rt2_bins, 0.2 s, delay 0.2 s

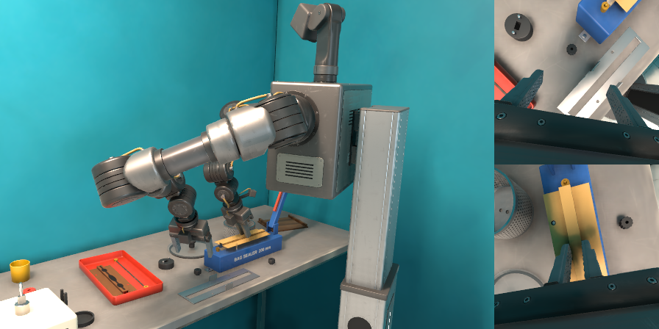R 374 -213 96, -15 -45 -88, -95 32 0, 17. L 412 67 119, 9 -43 -90, -98 -20 0, 97. Base. Camera -288 1141 656, 43 -88 -20, -89 -45 4

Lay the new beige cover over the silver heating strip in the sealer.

0 128 128 124 128 128 128 227 128 128 128 128 128 128 30 128 128 128
